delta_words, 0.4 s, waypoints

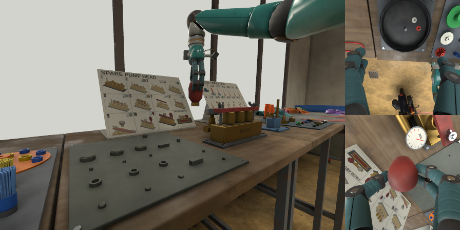R 86 -47 566, -1 100 -1, 7 -1 -100, 43, tips 0 -30 145, 12 30 146, -12 29 146. L -576 -60 -107, 0 100 0, 82 0 57, 126, tips 0 75 145, 12 -74 147, -12 -74 147. Base. Head -34 6. Camera 132, 0 10 99, 100 0 0

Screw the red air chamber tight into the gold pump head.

R right 120 down 5 away 33 cw 1 close 15t500521493i500483496m500484496 L right 0 B500500500
